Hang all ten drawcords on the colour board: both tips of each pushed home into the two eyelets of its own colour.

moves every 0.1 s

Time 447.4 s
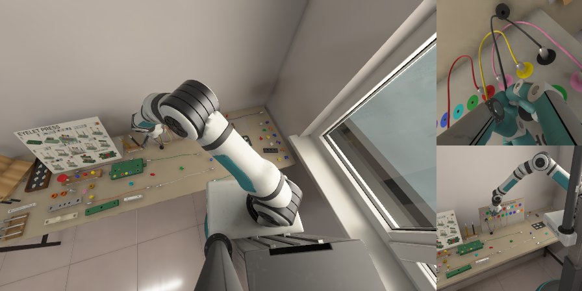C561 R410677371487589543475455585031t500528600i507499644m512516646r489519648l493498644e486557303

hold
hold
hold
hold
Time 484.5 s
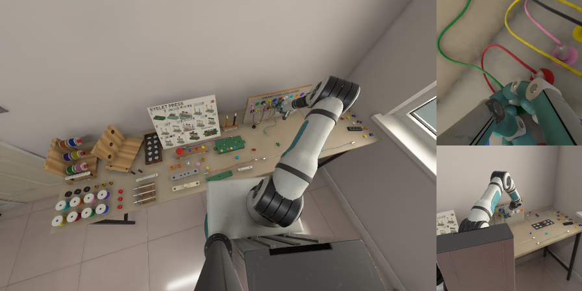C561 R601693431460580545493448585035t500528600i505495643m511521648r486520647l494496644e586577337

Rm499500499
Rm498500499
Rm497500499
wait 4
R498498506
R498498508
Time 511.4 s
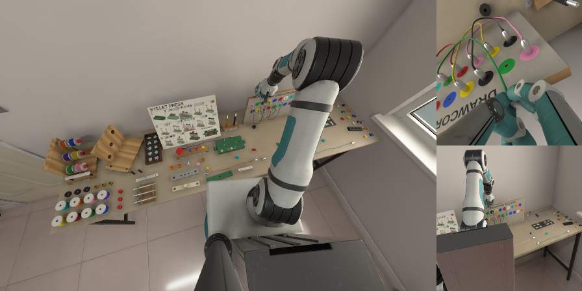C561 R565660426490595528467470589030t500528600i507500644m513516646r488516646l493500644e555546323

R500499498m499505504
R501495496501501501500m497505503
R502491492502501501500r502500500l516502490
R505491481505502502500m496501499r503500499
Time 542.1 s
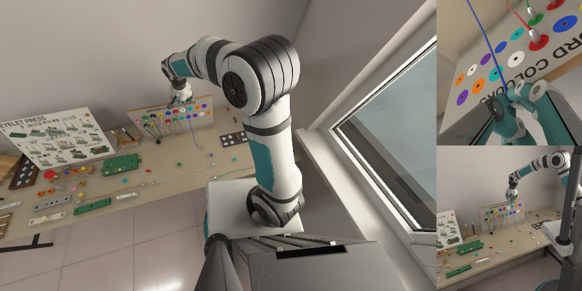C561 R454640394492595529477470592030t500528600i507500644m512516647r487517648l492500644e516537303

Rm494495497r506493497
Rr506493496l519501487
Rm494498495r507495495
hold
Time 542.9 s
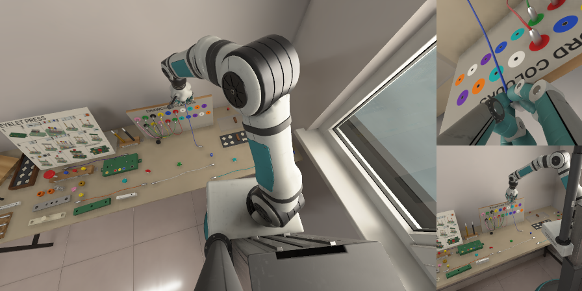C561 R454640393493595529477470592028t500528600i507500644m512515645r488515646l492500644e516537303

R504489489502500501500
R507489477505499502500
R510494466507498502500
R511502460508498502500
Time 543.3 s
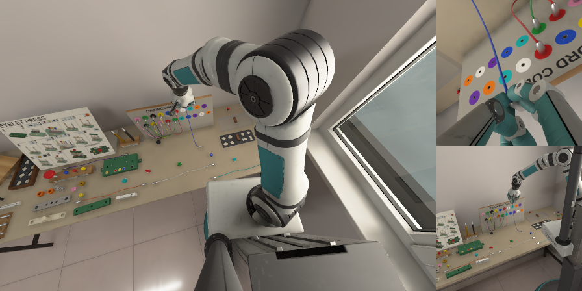C561 R457637383490592537476462589028t500528600i507500644m512515645r487514646l492500644e522532294

R511511463508499502500
R508524476506499501500
R504535489
R501542497
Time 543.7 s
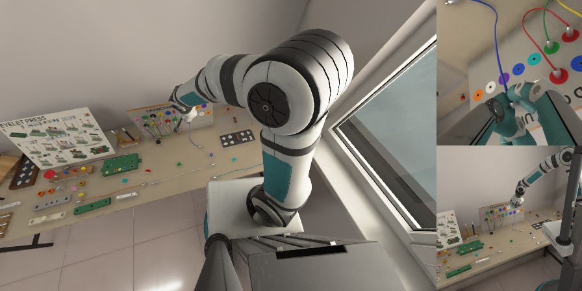C561 R459649374488589543475455586028t500528600i507500644m512515645r487514646l492500644e524530289

R500542501500500501500
R500541503
R500539506
R498533512
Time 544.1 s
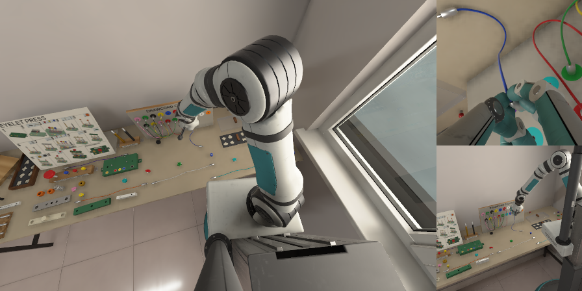C561 R459667377487589543476455586028t500528600i507500644m512515645r487514646l492500644e515535298

R496526517
R496516518
R497507515
R499501508
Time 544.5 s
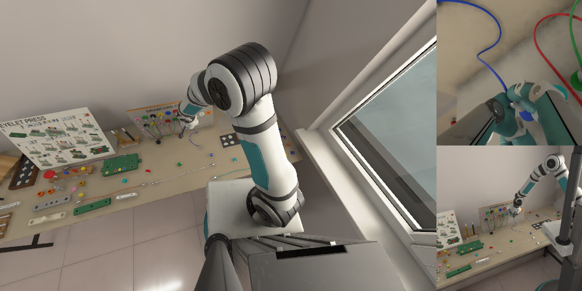C561 R457674384487589543476455586028t500528600i507500644m512515645r487514646l492500644e510541306

hold
hold
hold
hold
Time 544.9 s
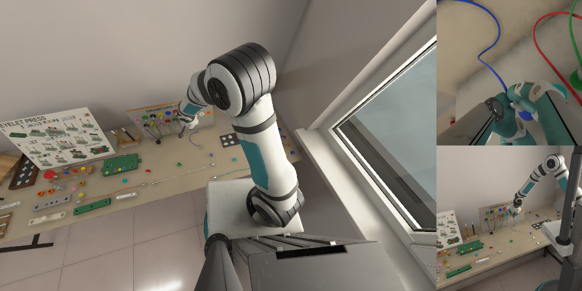C561 R456674384487589543476455586028t500528600i507500644m512515645r487514646l492500644e510542306

hold
hold
hold
hold
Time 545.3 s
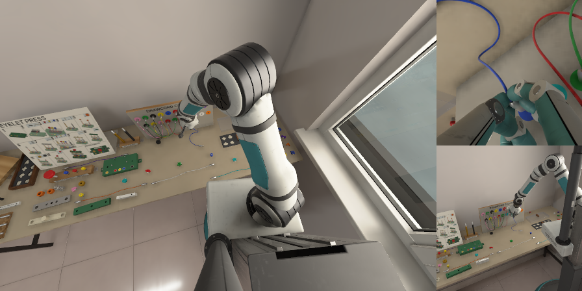C561 R456674384487589543476455586028t500528600i507500644m512515645r487514646l492500644e510542306

hold
hold
R500499501500499499500
R499499503499499499500
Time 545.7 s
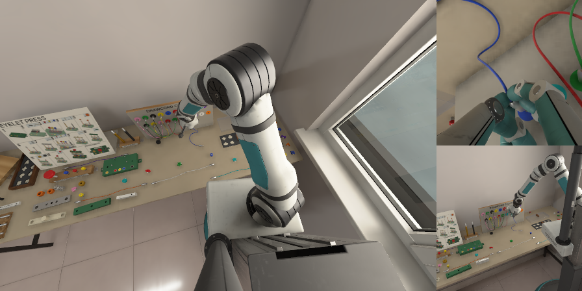C561 R456674384488589543475455586028t500528600i507500644m512515645r487514646l492500644e510542306

R499499503
R500499503
R500499503
R500498503
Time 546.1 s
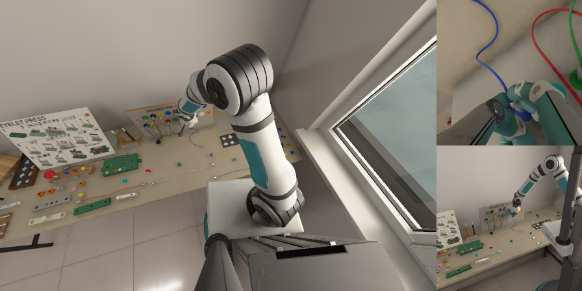C561 R456674386488590542474456586028t500528600i507500644m512515645r487514646l492500644e509543307

R500498502
R500499502501500500500
R501498503503500501500
R501496504505500502500
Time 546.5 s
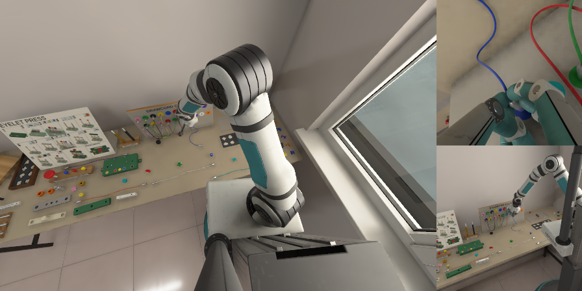C561 R456674387487589545475454585027t500528600i507499644m512514645r488513646l492499644e509543308

R500496505506500502500
R499497505506500502500
R499497505505500502500m499504503r500505502
R499497505505500501500m499507504r500510503
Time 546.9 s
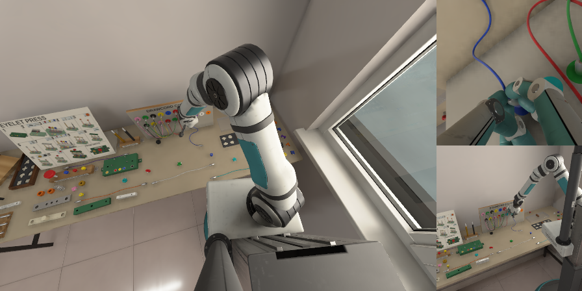C561 R455673389485585551476447581028t500528600i507496644m512515646r488514646l492496644e509543308

Rm497508504r501514504l518505487
Rm497507503r501513503
Rm497504501r501506501
Rm498498499r501499500
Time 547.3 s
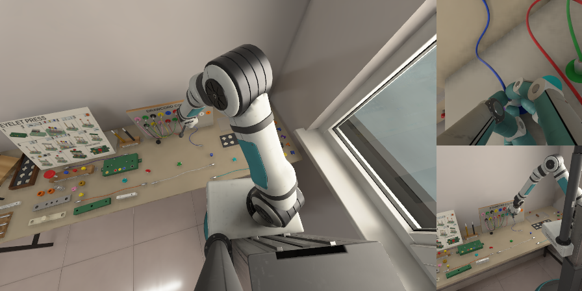C561 R455673389485584552476446580036t500528600i507497644m512522650r488523648l492497644e509543307

hold
hold
Rm500494496r500492497
Rm501492495r499488495
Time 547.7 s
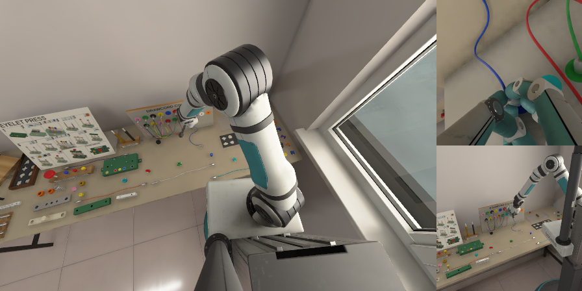C561 R455673389485584552476446580032t500528600i507496644m512518647r488518647l492496644e509543307

Rm512504499r489498498
Rm510505499r489504499
Rm506508501r494509501
Rm497503500r502506501
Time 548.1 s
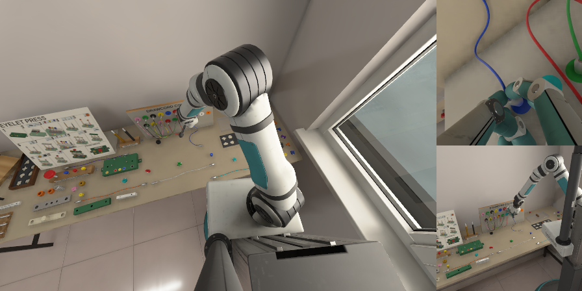C561 R455673389485584552476446580042t500528600i507496644m521521646r479520646l492496644e509543307

Rm495501501r505503501
Rm491500501r506501501
hold
hold
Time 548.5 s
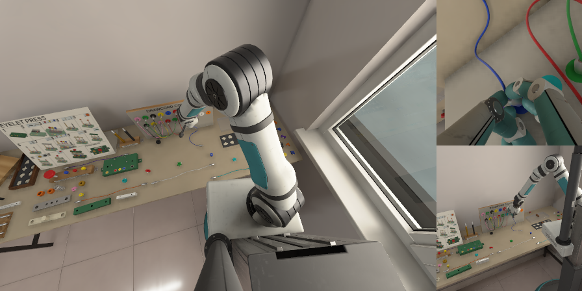C561 R455673389485584552476446580037t500528600i507497644m513522647r485521647l492497644e509543307

Rm503500500
Rm503500500r500501500
Rr499501500
hold
Rr498501500
R500498505
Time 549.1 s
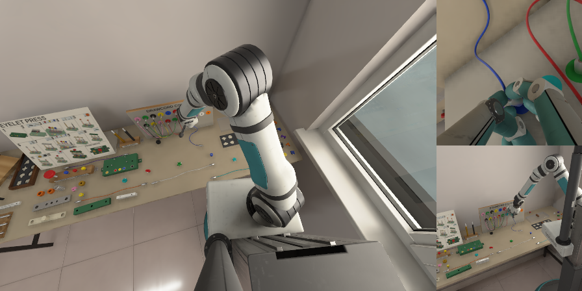C561 R455673389485584552476446580037t500528600i507497644m515521647r485521646l492497644e509543307

R499498507
R498498508
R498498510r500502501
R498498511m502503500r501504502
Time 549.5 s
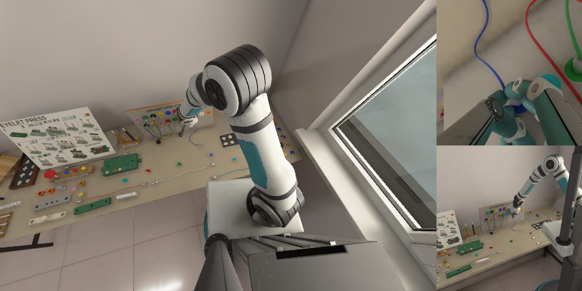C561 R455673390486584552476446580035t500528600i507495644m515519646r484518646l492495644e508543308

R498499512m503507501r502508503
R498500512m503511502r502512503
R497502512m503515504r502517504
R497501512m503519505r502520503
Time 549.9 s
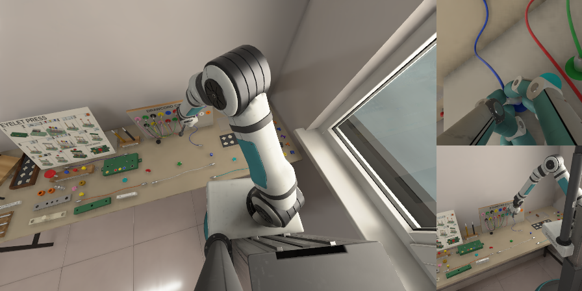C561 R455673391486584553476445580034t500528600i507494644m516517645r485518646l492494644e508543309

R497500512
R496499513
hold
Rm498505501r499505500
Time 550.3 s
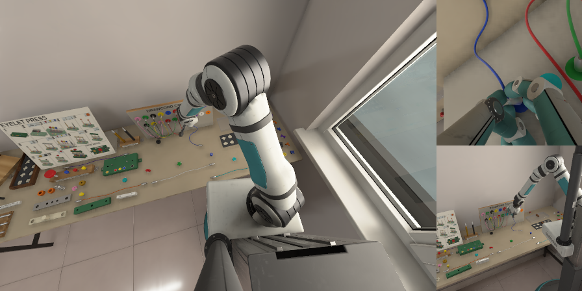C561 R455673391486584553476445580035t500528600i507495644m516519646r485519646l492495644e508543309

Rm498507501r499507500
Rm497510501r499511501
Rm499516503r500517503
Rm500521504r501523505
